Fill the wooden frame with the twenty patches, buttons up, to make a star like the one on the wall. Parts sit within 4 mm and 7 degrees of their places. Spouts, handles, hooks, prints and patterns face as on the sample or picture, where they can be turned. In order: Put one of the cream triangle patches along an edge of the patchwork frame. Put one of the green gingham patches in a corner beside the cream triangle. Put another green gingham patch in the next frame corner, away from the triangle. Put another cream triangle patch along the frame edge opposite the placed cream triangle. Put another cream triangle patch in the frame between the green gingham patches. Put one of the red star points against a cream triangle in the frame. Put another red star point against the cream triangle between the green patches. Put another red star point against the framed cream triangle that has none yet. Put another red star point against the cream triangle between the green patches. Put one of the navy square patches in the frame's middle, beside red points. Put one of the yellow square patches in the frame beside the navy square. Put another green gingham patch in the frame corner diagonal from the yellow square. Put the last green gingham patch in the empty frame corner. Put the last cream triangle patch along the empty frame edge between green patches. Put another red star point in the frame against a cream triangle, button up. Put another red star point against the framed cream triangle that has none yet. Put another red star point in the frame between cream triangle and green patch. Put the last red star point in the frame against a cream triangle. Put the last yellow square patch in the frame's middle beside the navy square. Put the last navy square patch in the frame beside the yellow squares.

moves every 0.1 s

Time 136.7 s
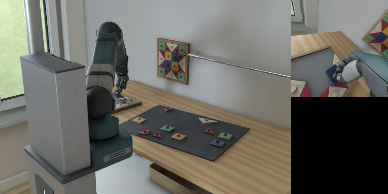C520 R463661709472596499543513589000t515536624i516559625m507544569e462564604

R498508510
R499505504
hold
R501500500
hold
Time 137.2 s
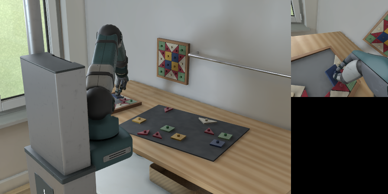C520 R462663711472596500543513589000t515536624i516559625m507544569e462567606

hold
hold
R501505499498504502500
R502510499497507504500
R501512499
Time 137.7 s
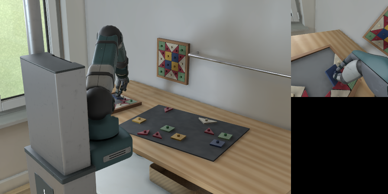C520 R463665711469595499547516587000t515536624i516559625m507544569e463568607

R501509500500502501500
R502507499500501501500
R503505499
R502505499
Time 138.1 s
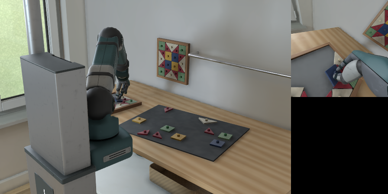C520 R463668711468595499549517586000t515536624i516559625m507544569e463570608

R501506499500500500500t501502499
Rt500501500i500499500
Rt500499500i500501500
Rt500497500i500504500
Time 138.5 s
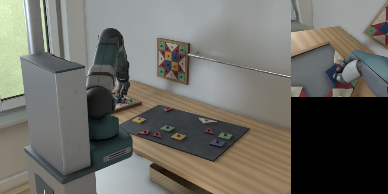C520 R463670710468595499549517586001t515535624i516560625m507544569e463571608

Rt500495500i500506500
Rt500493500i499507500m500500502
Ri499503500
hold
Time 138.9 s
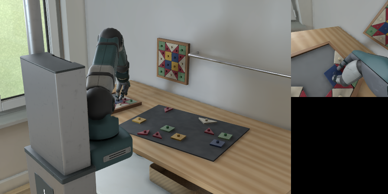C520 R463670711468595499549517586011t515529624i515566625m507544570e463571608

Rm499500502
hold
Rm500500502
Rm500500502
Rm500500502
R500499500
R500492500m500500501
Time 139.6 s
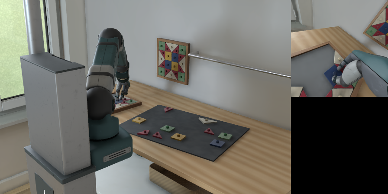C520 R463669711468595499549517586012t515528624i515566625m506544574e463571608

R502484497
R508480483501499498500
R515481468501496496500
R520484454501494494500
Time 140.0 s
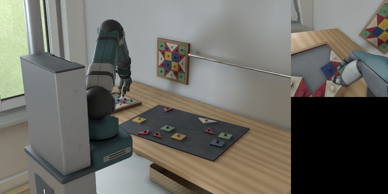C520 R468662702472596500547514587012t515528624i515566625m506544574e464562603

R524488447501493492500
R526492443501492491500
R526495442501492490500
R526498442501492490500
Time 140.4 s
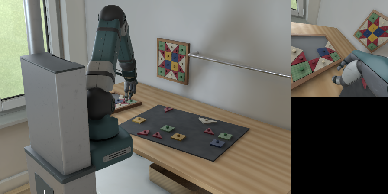C520 R478659678484599500538506592012t515528624i515566625m506544574e467547589

R526501443501493490500
R524503446500494491500
R522504452499496492500
R518505463499497494500
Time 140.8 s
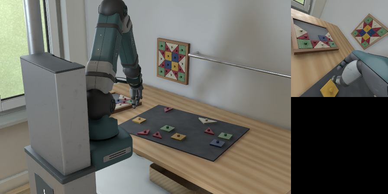C520 R488660657497600500531501595012t515528624i515566625m506544574e469538577

R514506473500498496500
R509507483500500497500
R506507489
R504505495
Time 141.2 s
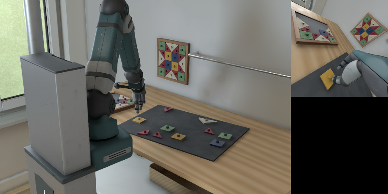C520 R491662651500600500531500595012t515528624i515566625m506544574e470537575

R502502498
hold
hold
hold
R500508500
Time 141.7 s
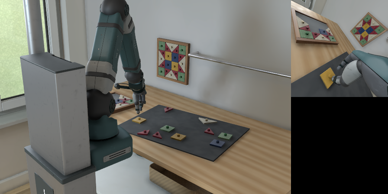C520 R491663650500600500531500595012t515528624i515566625m506544574e471537575

R500516500
R500519500
R500517500t500504500i500495500
R500513500
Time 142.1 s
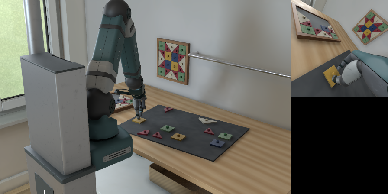C520 R491670650500600500531500595009t515530624i515564625m506544574e472541580

R501509500t500504500i501495500
R501505500t500503500i501495500
Rt500503500i501495500
Rt500503500i500495500
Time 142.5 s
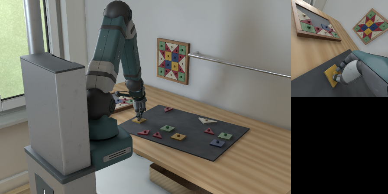C520 R491672650500600500531500595003t515533624i516558626m506544574e473542582

Rt500498500i500494500
Rt500498500i501494500
Rt500504499i500496498m500500499
Ri501497498m500500497
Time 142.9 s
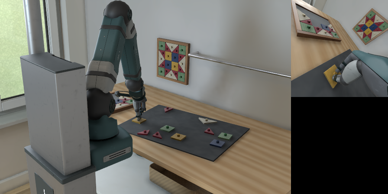C520 R491672651500600500531500595002t515532624i516555626m506544574e473542582

Rt501508499i501496498
R500499500m500500497
R499492500t500506499m500500497
R497484503
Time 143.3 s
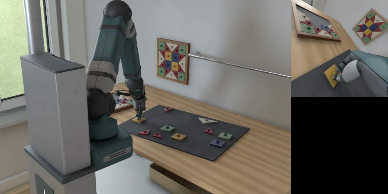C520 R491670650500600500531500595001t515534625i516556626m506544569e473541581

R490478514500500502500
R482476527499501505500
R473479539499502508500
R467483546499504510500
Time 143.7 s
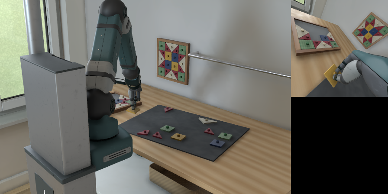C520 R483661663492600499533503594001t515534625i516555626m506544569e469540579

R464490549499505510500
R464494551498506511500
R463497551498507511500
R464499550498508510500
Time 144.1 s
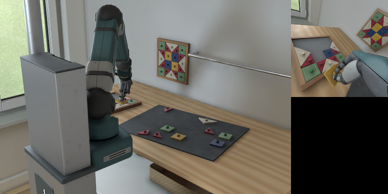C520 R468659684477597497540512591001t515534625i516555626m506544569e464546589

R466502547498508509500
R469504542498507508500
R475505532499505506500
R482505523500503504500t502505499i500496499m500500499
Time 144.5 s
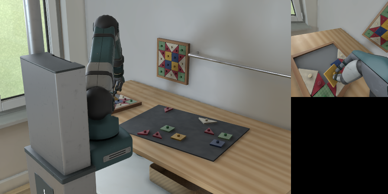C520 R456660700467594497547519586001t515534625i516555626m506544569e460557600

R489506515
R493507509500501501500
hold
R499501501
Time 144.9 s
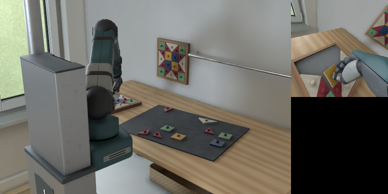C520 R453662703466594497547520586001t516534625i516556626m506544568e459561603

R500500500501500500500
R500500500
hold
hold
hold
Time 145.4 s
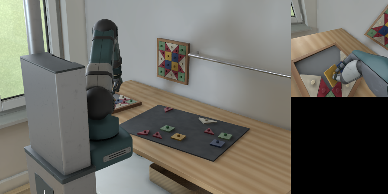C520 R453662703466594498547520586001t516534625i516556626m506544568e459561603

R500505500
R501511500500501500500
R501513500
R501510500
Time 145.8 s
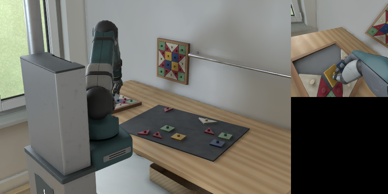C520 R453666703465594498548520586001t516534625i516556626m506544568e459563604

R501506499
R502504498
R501505498
R501506499t500504499i501497499
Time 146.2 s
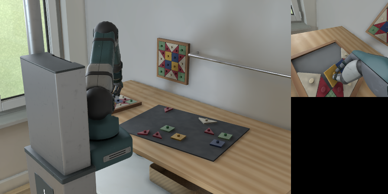C520 R454668703466594498548520585001t516534625i516556626m506544568e459564605

R500505500t500501500i500499500
Rt500499500i500501500
Rt500497500i499503500
Rt500495500i499505500
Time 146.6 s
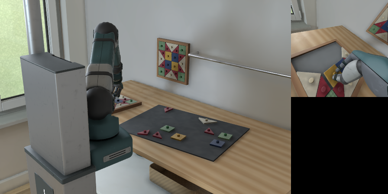C520 R454669703466594498548520585003t515532625i516557626m506544568e459565605

Rt500492499i499511499m500500502
Rt500496499i499509499m500499503
Ri500505500m500500505
Rm500499503
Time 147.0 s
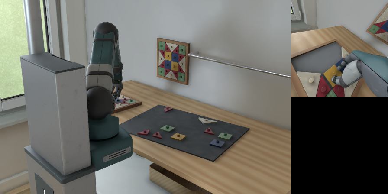C520 R454669703466594498548520585013t515527624i515566625m507543571e459565605

Rm500500502
Rm500500502
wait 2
R500492500
R501483498
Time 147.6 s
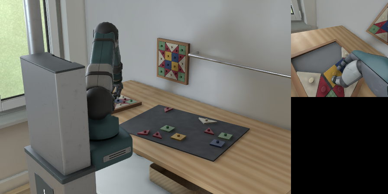C520 R454669703466594498548520585013t515527624i515567626m507543574e459564605

R507475492501496497500
R514473485502491494500
R520476478503486489500
R523482473504482486500
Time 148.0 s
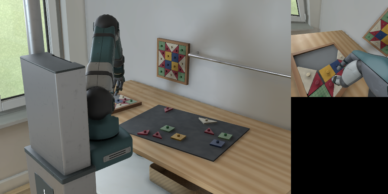C520 R459658697474597497539513591013t515527624i515566626m507543574e461555598

R525489471505480484500
R524493472504481484500
R520496477503486487500
R515498483502491491500
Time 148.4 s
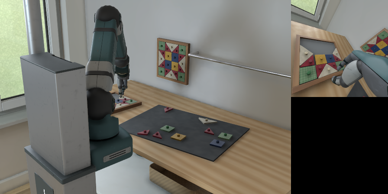C520 R469655686496600500516501599013t515527624i515566626m507543574e463547589

R509499491500495495500
R504500497
hold
hold
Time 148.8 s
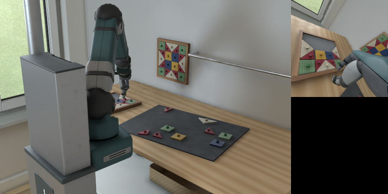C520 R472655684500600499512500599013t515527624i515566626m507543574e464545588

hold
B499500496
B498500489
B497500480
B497500473
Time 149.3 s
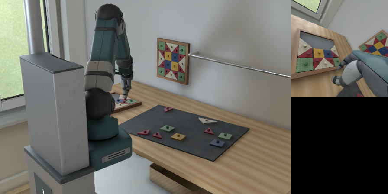C520 R476655683500600499515501599013t515527624i515566626m507543574e465545587

R501500500 B495500465
B494500458
R501499499 B493500450
B492500444
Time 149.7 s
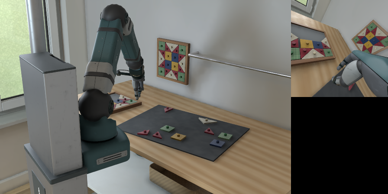C520 R492655677500600499526501596013t515527624i515566626m507543574e471545583

B491501438
B490501432
B490501427
R501500499 B489501424
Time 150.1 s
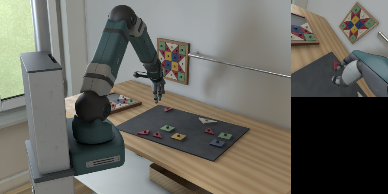C520 R518655662500600499544501590013t515527624i515566626m507543574e478545575

B489501421
B488501417
B488501415
B487501413
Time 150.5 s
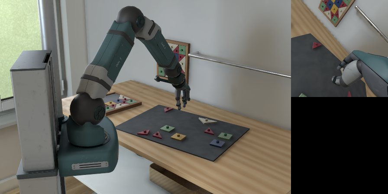C520 R544655639500600499564501577013t515527624i515566626m507543574e485545563

B487501413
B487501412
B488501414
B488501415
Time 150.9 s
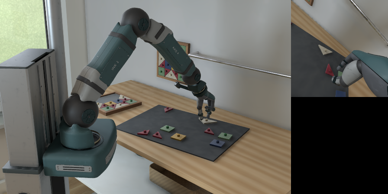C520 R566655607500600499581501558013t515527624i515566626m507543574e489545549

B489501418
B489501421
B489501426
B489501429
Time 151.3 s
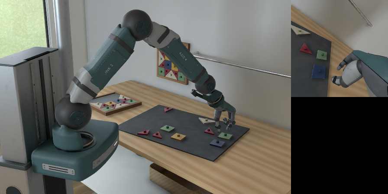C520 R578655575499600500593501538013t515527624i515566626m507543574e490545535

R500500500 B491501435
B492501440
B493501447
B493501453
